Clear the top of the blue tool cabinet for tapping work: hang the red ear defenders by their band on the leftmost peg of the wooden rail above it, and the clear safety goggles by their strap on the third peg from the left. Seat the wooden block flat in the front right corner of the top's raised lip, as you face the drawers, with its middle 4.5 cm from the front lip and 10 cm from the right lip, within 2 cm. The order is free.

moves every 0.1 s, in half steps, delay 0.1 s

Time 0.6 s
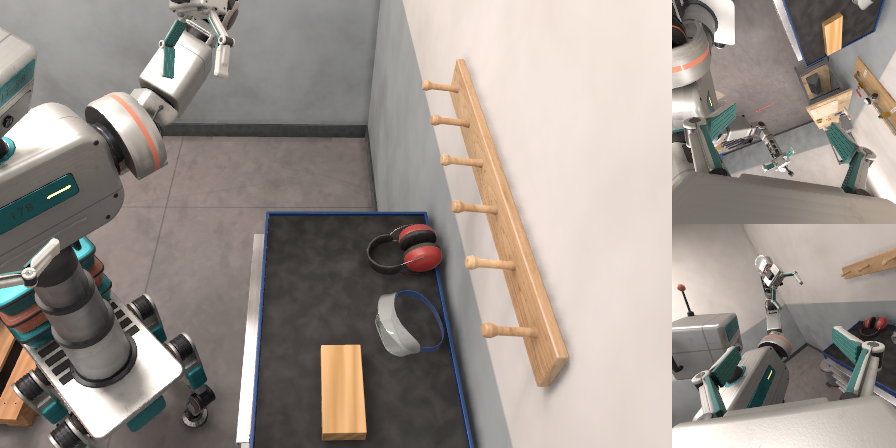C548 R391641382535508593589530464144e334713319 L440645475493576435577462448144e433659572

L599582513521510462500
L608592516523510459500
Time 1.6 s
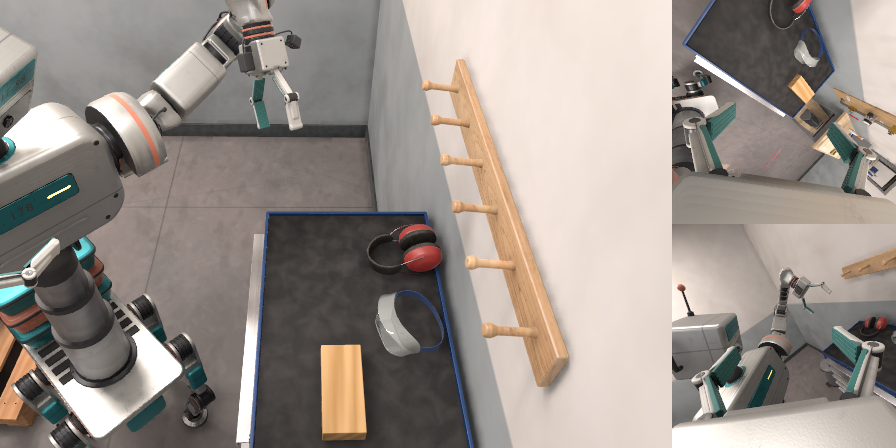C548 R391641382535508593588530464144e334713319 L481680481524584451547446431144e446683574

L593580508510504478500e503546510
L599586506510504478500
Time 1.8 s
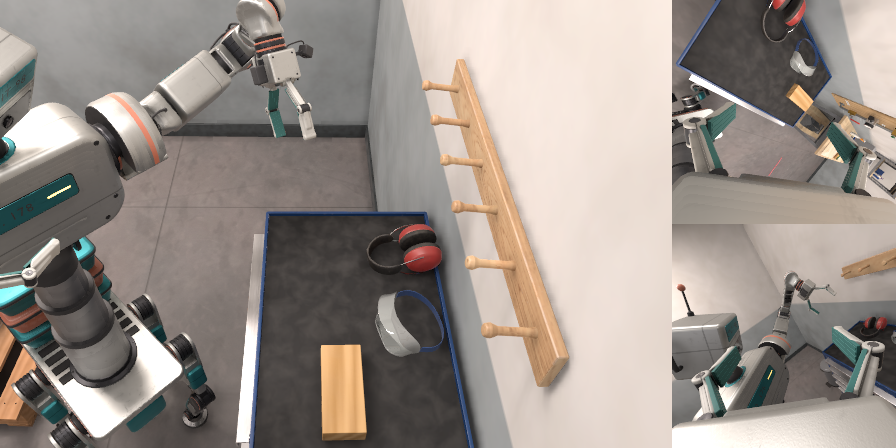C548 R391641382535508593588530464144e334713319 L489686482528583452543445429144e448688573

L605594506510506478500
L609598505508506481500
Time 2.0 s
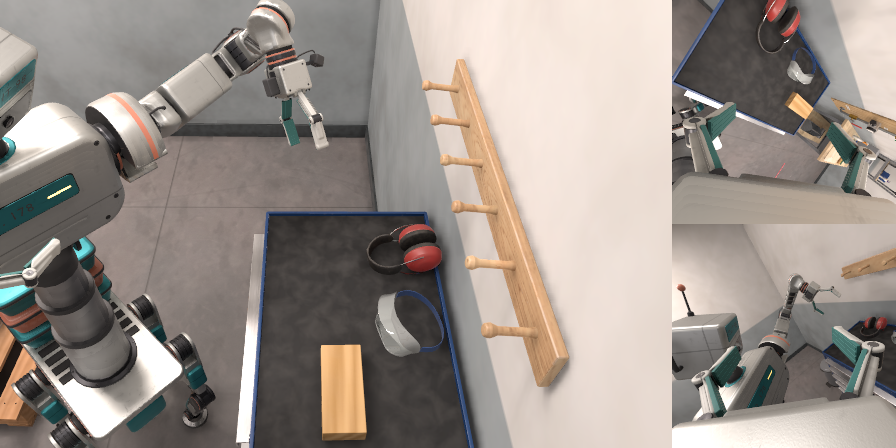C548 R391641382535508593589530464144e334713319 L496693482532583454539444427144e446688575

L614602503508504481500
L614604502509504482500
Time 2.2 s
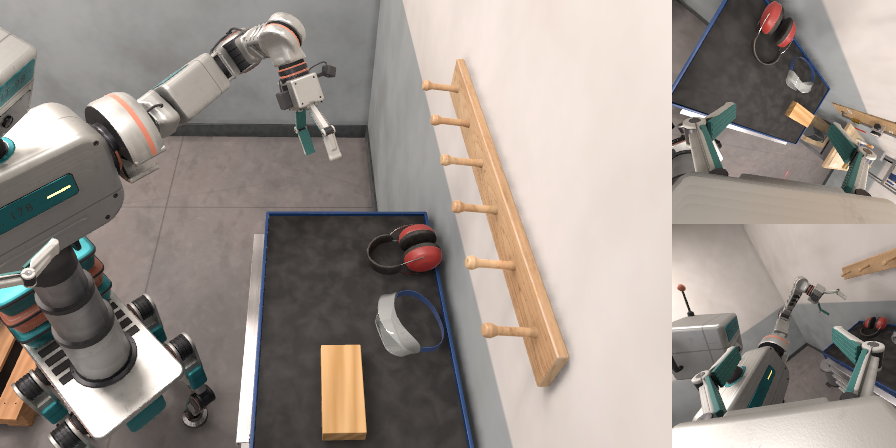C548 R391641382535508593588530464144e334713319 L505700483535582455534444424144e446689576

L613604500511504482500
L614604495514504483500
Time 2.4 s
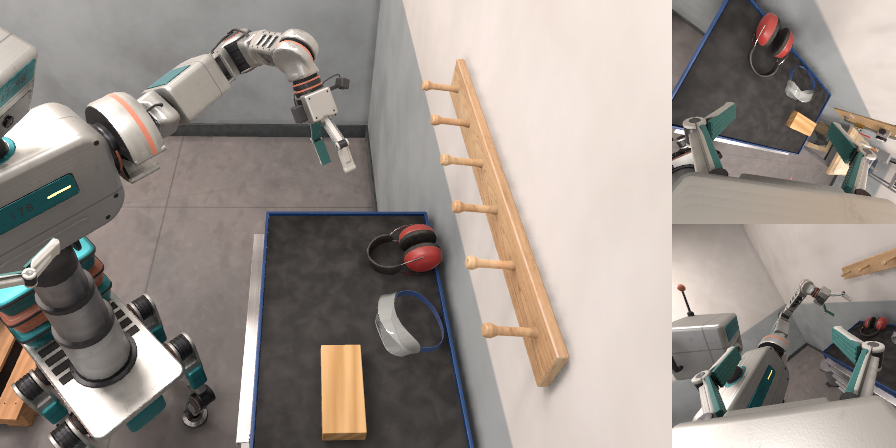C548 R391641382535508593588530464144e334713319 L513708483539582457531445423144e446690575

L613606493514504485500
L614606489517504488500
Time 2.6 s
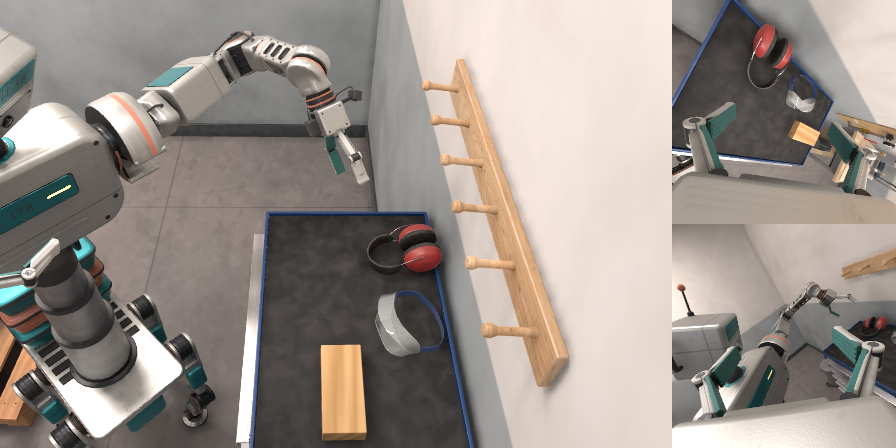C548 R391641382535508593588530464144e334713319 L522716482541581459527446420144e449692573

L611608488522504489500
L611608486525506492500
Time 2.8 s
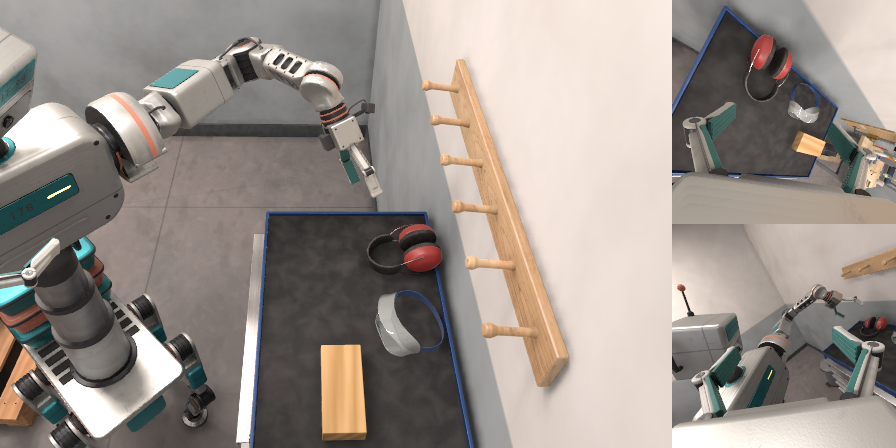C548 R391641382535508593588530464144e334713319 L531725482543582462525449417144e454696569

L608610484532506494500e576584415
L606608483537506497500
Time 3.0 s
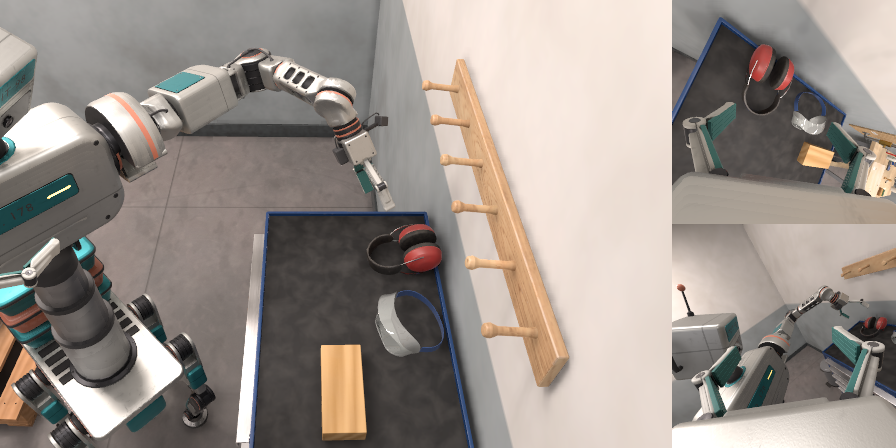C548 R391641382535508593588530464144e334713319 L539733481544584467522455414144e460703563

L595600482544508499500
L581588483549508501500
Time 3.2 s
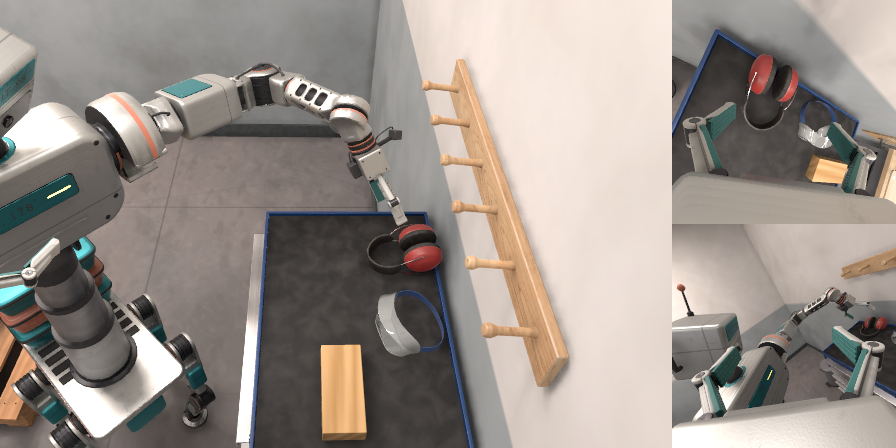C548 R391641382535508593588530464144e334713319 L547741480544586474520463409144e466709555

L559570488550508505500
L541552491548508506500e549504398
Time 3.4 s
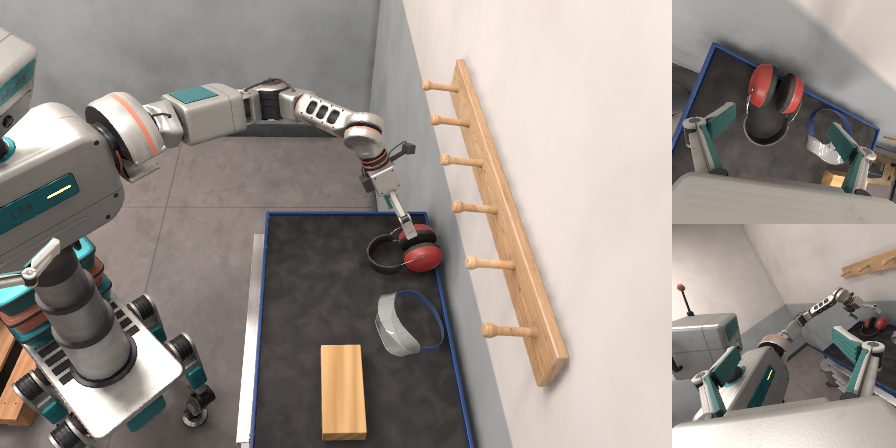C548 R391641382535508593588530464144e334713319 L554748479542589484517475405144e471712546

L526534496540506506500e536490421
L516520499533506504500e524482444
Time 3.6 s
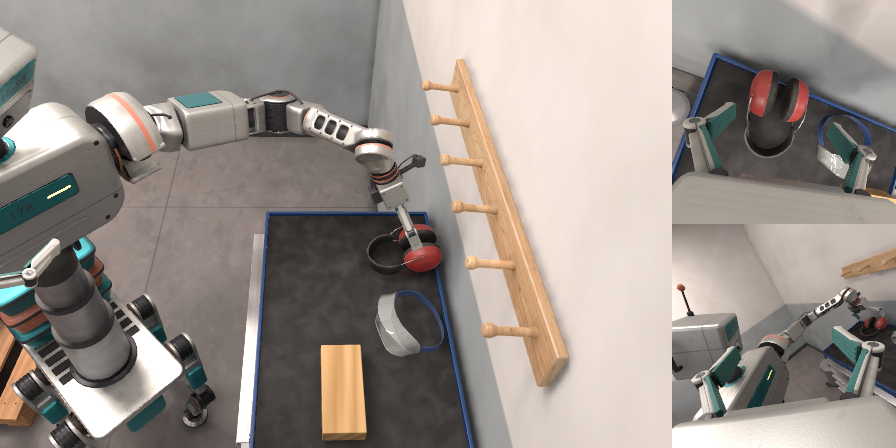C548 R391641382535508593588530464144e334713319 L557753478540592495515488402144e474712539

L509510501522504503500
hold
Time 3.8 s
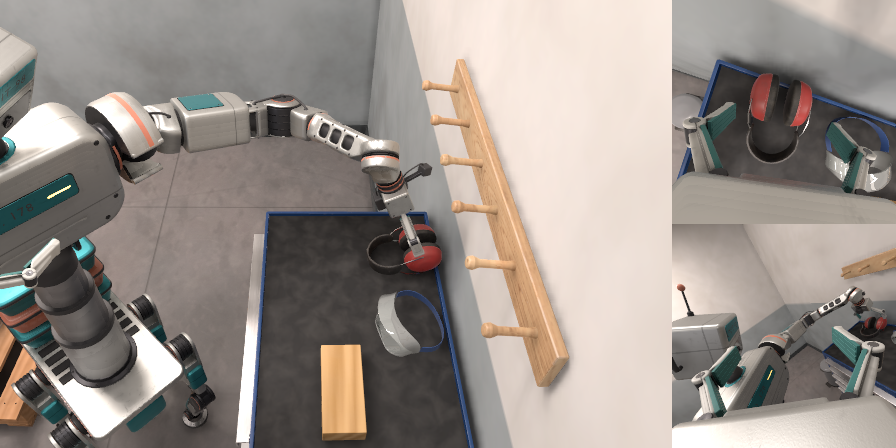C548 R391641382535508593588530464144e334713319 L558754478539592502514496401144e476711535

hold
hold
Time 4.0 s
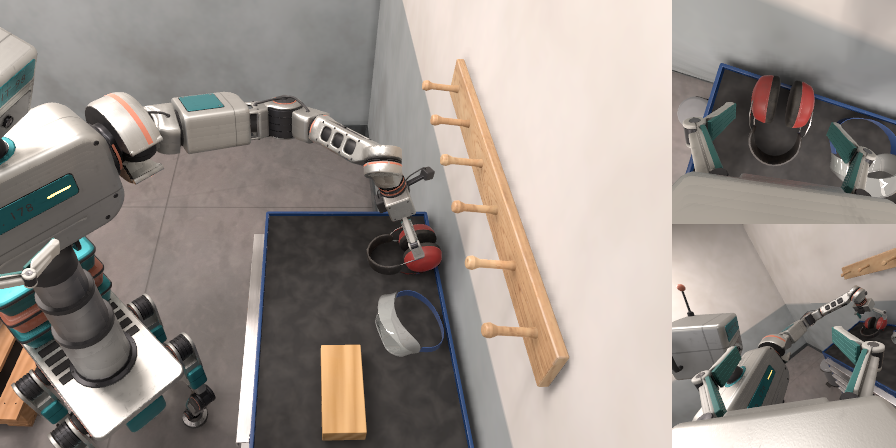C548 R391641382535508593588530464144e334713319 L558754478538592505513499401144e476710534

hold
L507512502500498500500
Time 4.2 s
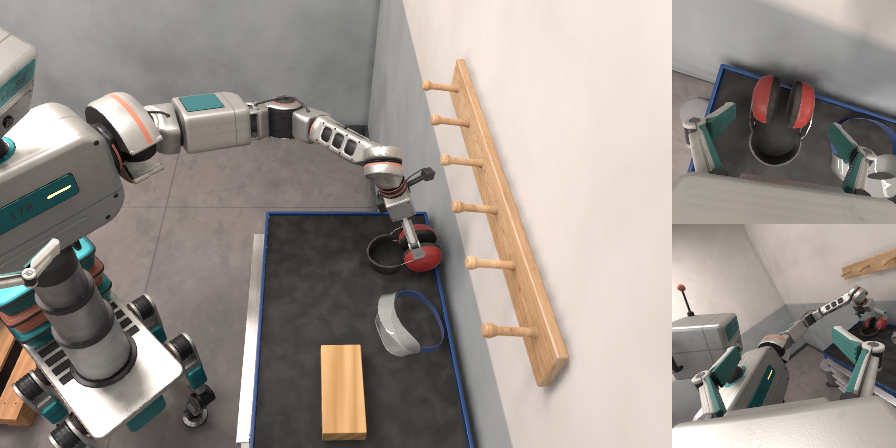C548 R391641382535508593589530464144e334713319 L558754478538592505513500401144e476710534

L514528504e501498497
L525552507500496500500e502500493
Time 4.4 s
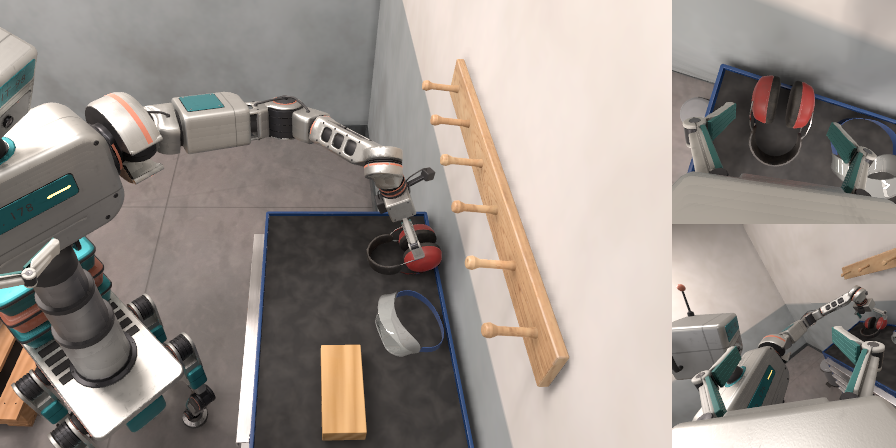C548 R391641382535508593589530464144e334713319 L559755478538592505514500401144e476711534

L534568508e505498488
L536578507e504502486
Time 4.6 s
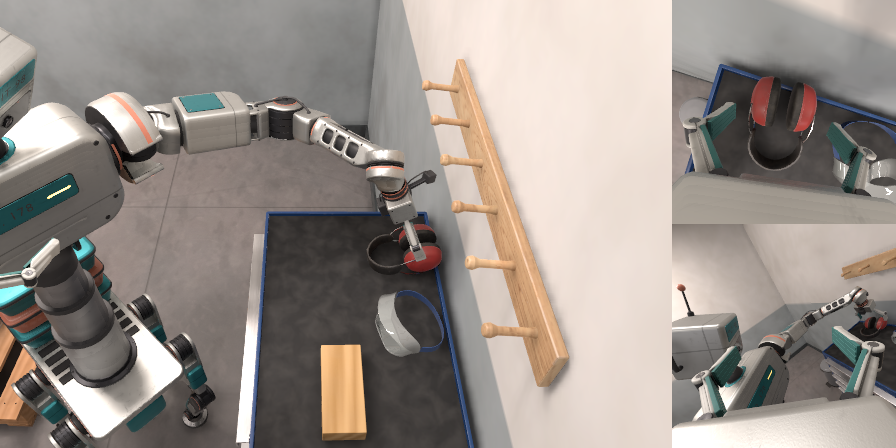C548 R391641382535508593589530464144e334713319 L561759478538592506514500401144e476710533

L535576506
L529566505
